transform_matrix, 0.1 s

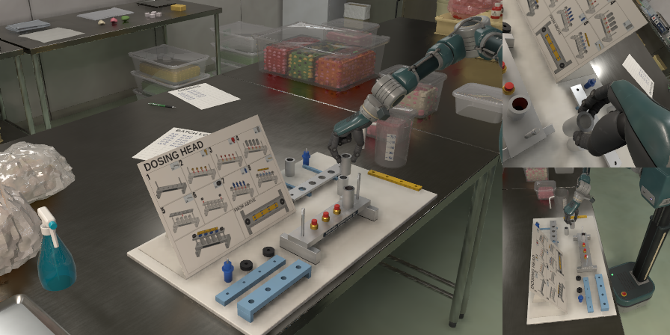R 507 -149 165, -1 0 -100, 94 34 -1, 24, tips 16 26 124, 24 65 125, 6 64 125, -10 43 56, -22 42 51. Base. Camera 63 1232 861, 43 -78 -45, -88 -47 -1
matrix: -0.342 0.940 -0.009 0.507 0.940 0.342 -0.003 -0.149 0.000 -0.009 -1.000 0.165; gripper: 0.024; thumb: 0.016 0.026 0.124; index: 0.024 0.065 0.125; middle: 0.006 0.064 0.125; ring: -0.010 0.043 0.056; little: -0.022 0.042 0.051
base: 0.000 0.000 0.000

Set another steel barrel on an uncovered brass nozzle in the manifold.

matrix: -0.342 0.940 -0.008 0.504 0.940 0.342 -0.002 -0.101 0.001 -0.008 -1.000 0.188; gripper: 0.009; thumb: 0.018 0.048 0.117; index: 0.022 0.053 0.121; middle: 0.006 0.055 0.121; ring: -0.011 0.042 0.056; little: -0.021 0.042 0.051
